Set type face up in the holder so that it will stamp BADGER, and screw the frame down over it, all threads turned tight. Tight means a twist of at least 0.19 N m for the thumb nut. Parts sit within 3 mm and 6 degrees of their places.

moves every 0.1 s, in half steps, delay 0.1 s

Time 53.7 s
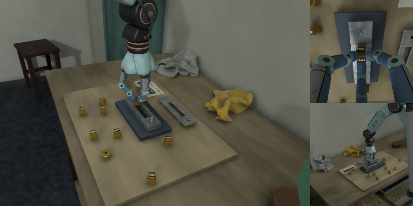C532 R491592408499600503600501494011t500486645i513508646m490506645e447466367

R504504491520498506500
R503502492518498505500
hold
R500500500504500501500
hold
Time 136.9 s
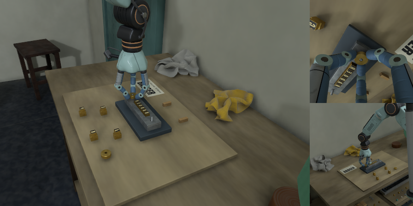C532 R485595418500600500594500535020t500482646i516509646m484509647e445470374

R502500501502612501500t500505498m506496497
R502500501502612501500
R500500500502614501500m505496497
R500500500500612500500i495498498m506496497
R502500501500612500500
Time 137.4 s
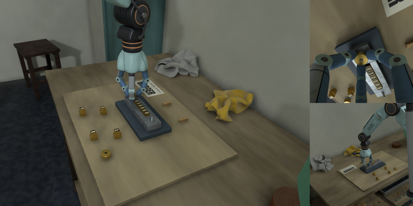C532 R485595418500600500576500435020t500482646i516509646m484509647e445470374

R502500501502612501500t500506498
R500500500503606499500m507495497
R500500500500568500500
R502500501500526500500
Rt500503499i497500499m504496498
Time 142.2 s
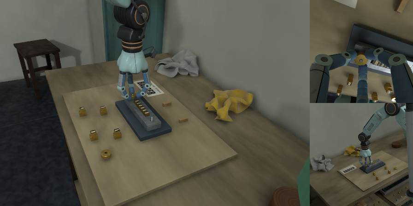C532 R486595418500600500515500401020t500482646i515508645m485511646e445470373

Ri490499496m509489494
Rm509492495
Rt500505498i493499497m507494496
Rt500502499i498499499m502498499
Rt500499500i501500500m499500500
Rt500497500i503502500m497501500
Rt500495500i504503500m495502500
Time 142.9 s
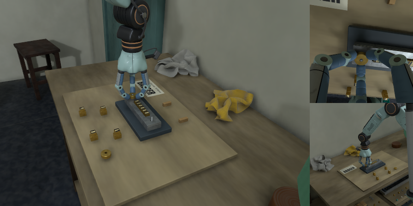C532 R486595418500600500511500401022t500481646i516509646m483509646e445470373

Rt500492500i506504500m494504500
Rt500494501i505503501
hold
Ri502501501
Rm500501500
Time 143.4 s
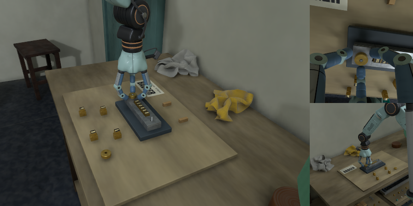C532 R486595418500600500511500401037t500473647i522513646m476513646e445470373

R500496500
R499476497500496500500
R496458488500486500500
R491464463500454500500
R487480438498424499500
R484492424498408499500
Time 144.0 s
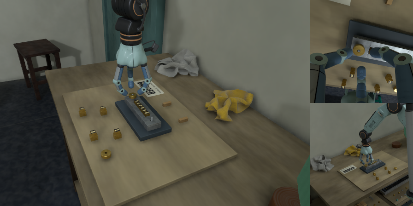C532 R484588412500600501534500406037t500473647i523513647m477513646e442463367

R483498418497402501500
R481500417497400501500
R482500420497400501500
R482500420497400501500
R483500418498398499500
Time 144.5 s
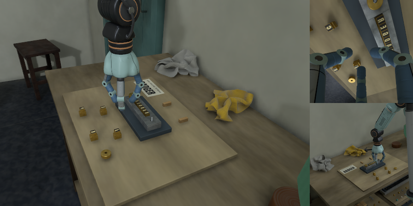C532 R480588391500600500595500470037t500473647i523513647m477514646e439455356

R483500418498398499500
R482500420497400501500
R483500418497400501500
R483504421497402501500
R485520437496422499500
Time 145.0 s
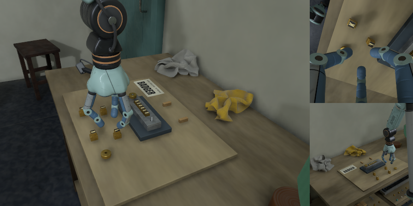C532 R475588368500600501580499560037t500473647i523513647m477514646e436450346

R490536457498446499500
R496546478498470499500
R500544493
R500528500500498500500
hold
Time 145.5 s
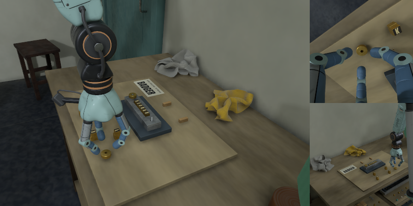C532 R473598360500600500555500583037t500473647i523513647m477514646e443455347

hold
hold
R501514503499500502500
R499528504
R501530503
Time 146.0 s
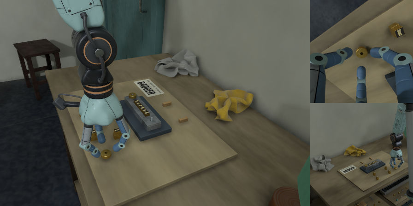C532 R473600360500600500555500584037t500473647i523513647m477514646e445457348

R500526500
hold
R500504500
hold
hold
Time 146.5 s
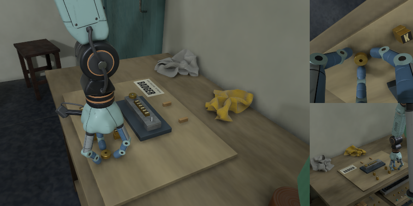C532 R473604361500600500555500584037t500473647i523513646m477514646e448459349

Rt500505500i496498500m504498500
hold
Ri496497500m504498500
Rt500506499i496497500m504497500
Rt500507499i496497500m504497500
Rt500504499i497498499m503498499
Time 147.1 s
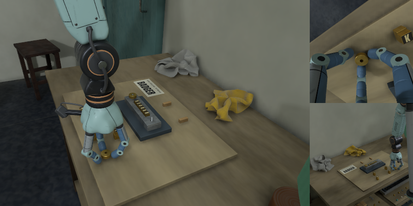C532 R473604360499600499555501584026t500478647i518510647m482510647e448459349

Rt500509496i489494495m511494495
Rt500511495i486493493m514492493
R500488500t500512495i486493493m514492493
R500464500t500512495i486492492m514492492
R502440501500496500500
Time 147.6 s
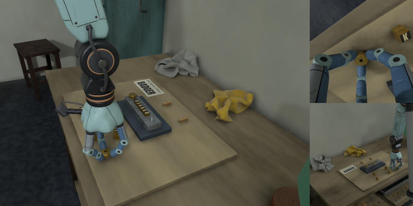C532 R473601361500600500555500584019t500482645i515508645m485509645e445457348

R504422505500488500500t500510496m513492493
R514432515500464500500i486493493
R528462526498430499500
R539488536497406501500t500510496i487494494m512492494
R541498540499398502500t500509496m511493494
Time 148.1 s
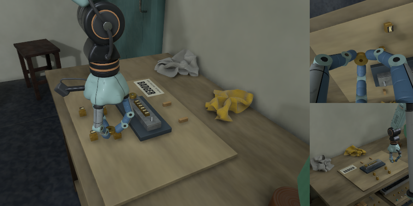C532 R479588366500600499510501600019t500482646i515508645m485509645e438451347

R541500540500400500500i488494494
R541500540500398500500t500508496m510493494
R541500540498398499500i489494495m510493495
R539500539499400497500m510494495
R539500539501396498500i490495495
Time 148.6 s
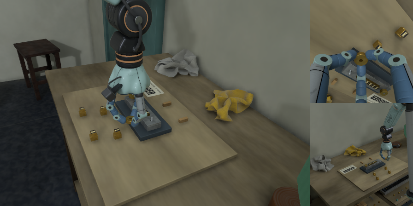C532 R490588377500600500424500565019t500482646i515508646m485509646e443456352

R539500539500398500500i489494495
R539500539498400499500
R539500539498402499500
R533506530500420500500
R521520519500448500500
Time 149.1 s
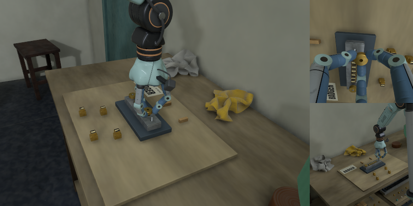C532 R500588387500600500402500482019t500482646i515508646m485509646e449463357

R509522508501474498500
R502510504501490498500
hold
hold
hold
R501502498
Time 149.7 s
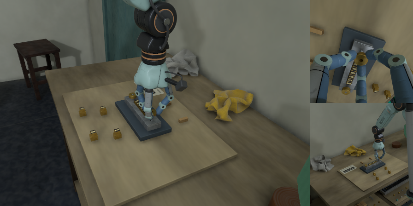C532 R501591388500600500405500470019t500482646i515508646m485509646e450465358

R502504497
R502506497
R501508498
Rt500507497i489495494m509494495
hold
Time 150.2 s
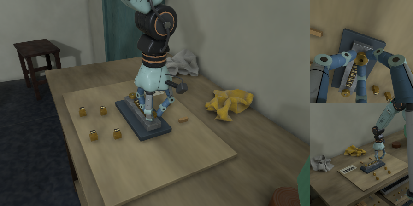C532 R501592388500600500405500470019t500482646i515508646m485509646e451465358

hold
R500506500
R500512500t500508497i490494495m511493495
R500512500
R500506500500508500500
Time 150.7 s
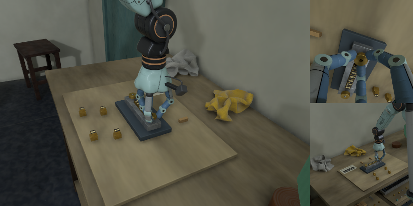C532 R501594388500600500405500470020t500482646i514508645m484508646e452466358

R500502500500546500500
R500500500502588501500
R500500500502610501500t500507497i491495495m510494495
R501500498500614500500m509494495
R501502498500612500500
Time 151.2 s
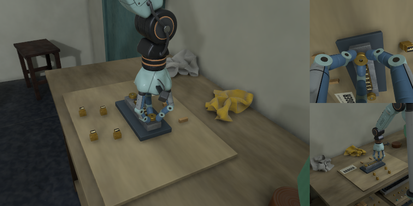C532 R501594388500600500410500544020t500482646i515508646m484509646e452467359

R501502498503614499500i491495496m508494496
R501500498503614499500t500506498m509494496
R501500498502614501500
R501502498502612501500i490495495m509492495
R499502497500612500500m508493495
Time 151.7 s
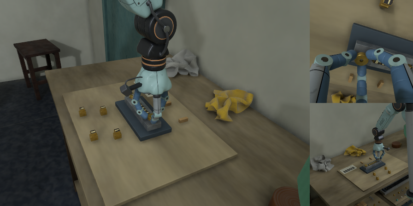C532 R501594388500600500496500600020t500483646i516508646m485510646e452467359

R499500497500610500500t500505498i491496496m506493496
R501502498502612501500t500504498i492496496
R501502498502612501500t500503498m505494497
R499500497502610501500
R498500499502612501500t500505498i490496496m506494497
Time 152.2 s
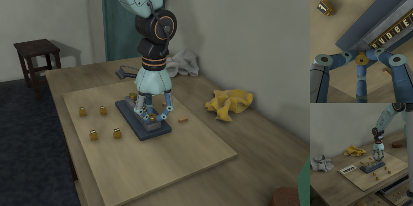C532 R501594388500600500584500554020t500482646i516509646m485509646e452467359

R499502497502612501500t500507497i488495494m508492495
R499502497500612500500i487494494m509492495
R498500499500612500500
R498500499503610499500
R499500497503614499500i487495494
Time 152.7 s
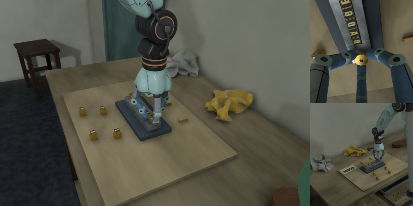C532 R501595388500600500588500453019t500482646i516508646m485509645e452467359

R499500497502612501500
R498502499502612501500
R498502499500614500500
R500500500500612500500
R500500500502614501500
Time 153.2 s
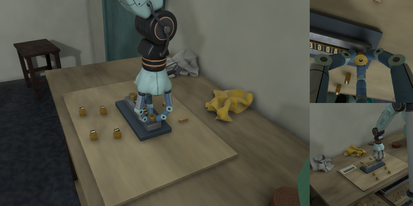C532 R501595388500600500503500400019t500481646i515508646m485508645e452467359

R500500500502614501500
R500502500500614500500
R500502500500604500500
R500500500501564498500
hold
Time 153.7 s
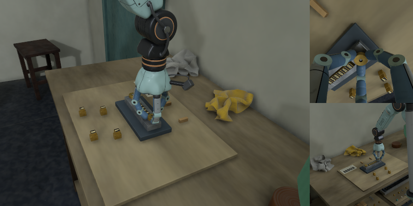C532 R501595388500600500423500436019t500481646i515508646m484508646e452467359

Ri489496495
hold
Rt500506497i492496496m507495496
Rt500502499i497499499m502498499
R501498498t500499500i501500500m499500500
R501494498t500497500i503502500m497501500
R502492501500494500500t500496500i504502500m497502500
R502494501499456502500
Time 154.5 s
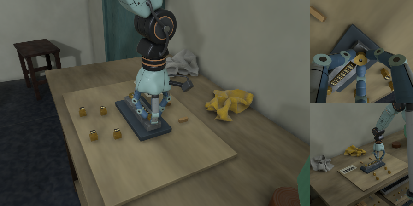C532 R501594388500600500423500437024t500479646i516509646m482509646e452466358

R500498500499412502500
R500500500500394500500t500499500i502502500m498502500
R500500500498390499500t500499500i502502500
R500500500498390499500i502502501
R500500500498388499500t500499501m499501501
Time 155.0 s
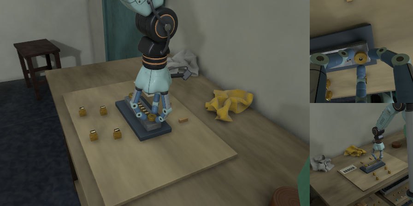C532 R502593388500600500496500400031t500476646i520512646m479512646e452466358

R500500500500392500500
R500500500499388502500
R500500500497388501500
R500500500498390499500
R500500500500390500500
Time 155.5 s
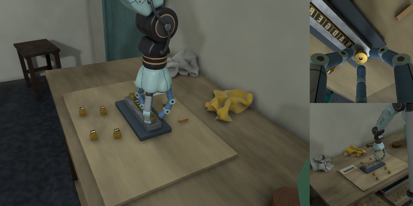C532 R501593388500600500584500446034t500475647i521513647m478512647e452466358

R500500500500390500500
R500500500498388499500
R500500500498390499500
R500500500497390501500
R500500500497390501500
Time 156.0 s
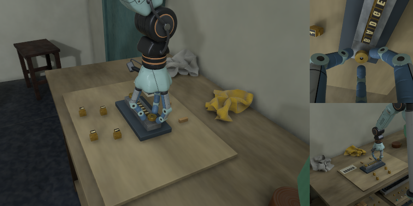C532 R501593388500600500589500545034t500475647i521513647m478512647e452466358

R500500500498388499500
R500500500500390500500
R500500500499388502500
R500502500497390501500
R500502500498390499500
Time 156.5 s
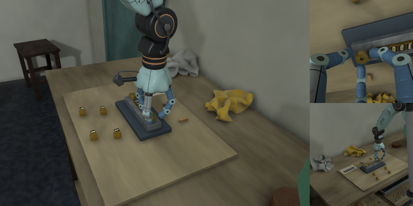C532 R502593388500600500507500600034t500475647i521513647m478512647e452466358

R500500500498388499500
R500502500498388499500
R500506500500396500500
R500504500500436500500
hold
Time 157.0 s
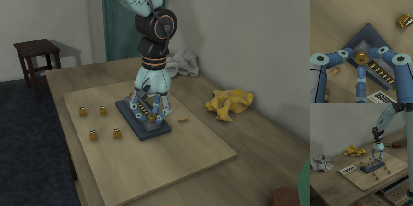C532 R501594388500600500421500561034t500475647i521513647m478512647e452467358

hold
R500500500500500500500
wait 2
Rt500506500i495497500m505497500
hold
Rt500506500m505497500
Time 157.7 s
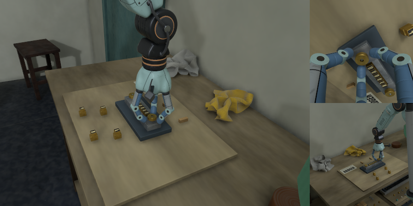C532 R502594388500600500418500558029t500478647i520512647m480511647e452467358

Rt500503498i496498498m504498498
Rt500506497i493496496m508496496
Rt500501500i498499500m502499500
R500500500500508500500t500499500i499500500m502499499
R500500500500546500500t500503499i495497498m506497498
R500500500500586500500t500507497i490495495m510494495
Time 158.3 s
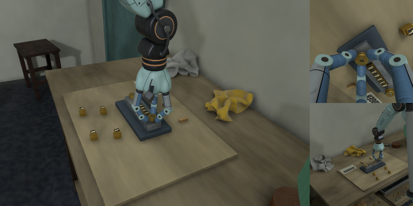C532 R502594388500600500422500563023t500481646i517510647m483510647e452467358

R500500500502608501500
R500500500502612501500t500505498i490497496
R500500500500610500500i491498496m507493496
R502500501500610500500t500504498
R502500501503610499500i491499497m506494497
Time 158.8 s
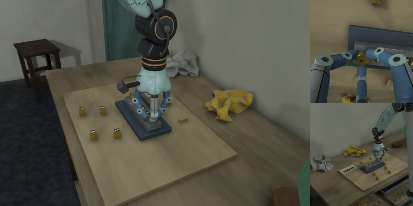C532 R501594388500600499511501599020t500483646i517508646m484510646e452467359

R502500501503610499500
R501500498502612501500
R503500499502612501500
R503500499501614498500
R501500498501612498500
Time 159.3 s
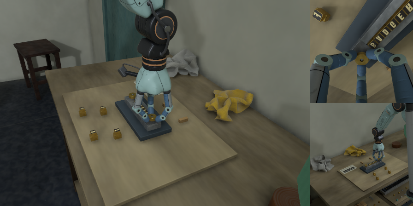C532 R501594388500600500591500541020t500482646i516509646m485509646e452467359

R500500500502610501500
R501500498502610501500
R501500498502610501500
R501500498501610498500
R501500498501610498500
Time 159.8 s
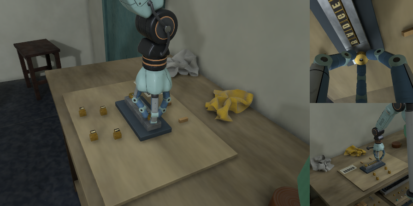C532 R501594388499600500581500441020t500482646i516509646m485509646e452467359

R500500500502610501500
R500500500502612501500
R501500498500608500500t500507498i493497497m505494497
R500500500501610498500
R500500500501610498500
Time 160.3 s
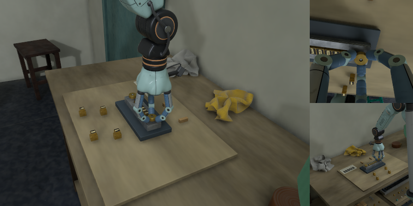C532 R501594388500600500491500400020t500481646i515509646m484508646e452467359

R501500498502610501500
R500500500502602501500t500505498i496497498m505496498
R500500500500564500500t500504498i497497498m504496498
R500500500500524500500t500503498i498498498m503497498
hold
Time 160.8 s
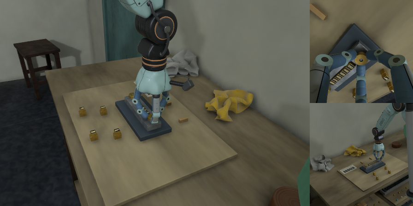C532 R501594388500600500422500437021t500482647i515509646m483509647e452467359

Rt500504498
Ri497498499
Rt500501500i499499500m501499500
R501498498t500499500i501501500m499501500
R501496498t500496500i503502500m497502500
R500494500500492500500t500495500i504502500m496502500
R500496500498454499500
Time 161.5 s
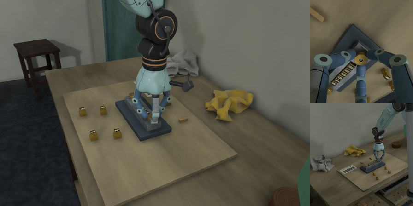C532 R502594388500600500422500437026t500479646i517510646m481510647e452466358

R500498500498412499500m497502500
R500500500500394500500t500499500i502501500
R500500500499390502500t500499500m499501500
R500500500497390501500
R499500502498390499500
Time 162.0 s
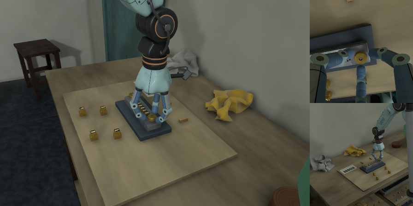C532 R502593388500600500495500400033t500476646i521512646m478512647e452466358

R500500500500388500500
R500500500500390500500
R500500500498390499500
R500500500498388499500
R500500500497390501500
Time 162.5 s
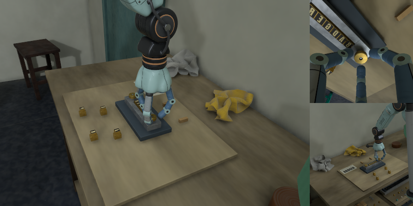C532 R502593388500600500584500446033t500475646i521512646m478512647e452466358

R500500500497390501500
R500500500500390500500
R500500500500390500500
R500500500497390501500
R500500500497388501500
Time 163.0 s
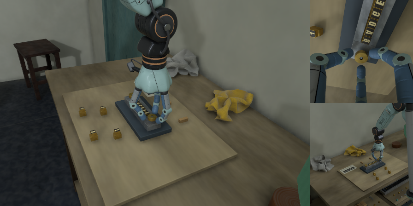C532 R502593388500600500590500545033t500475646i521512646m478512647e452466358

R500500500500388500500
R500500500500390500500
R500500500498390499500
R500500500498390499500
R500500500498392499500
